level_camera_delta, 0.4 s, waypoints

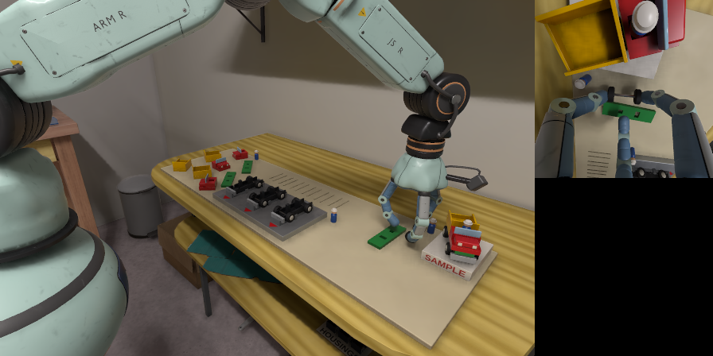R 274 337 514, 0 100 0, -92 0 -38, 46, tips 0 -33 146, 28 19 147, -22 13 145. Base. Camera 384, -1 41 91, 100 2 0

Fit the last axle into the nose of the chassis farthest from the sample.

R453431524500480500485t500507498i494492498m501499500 B500500500
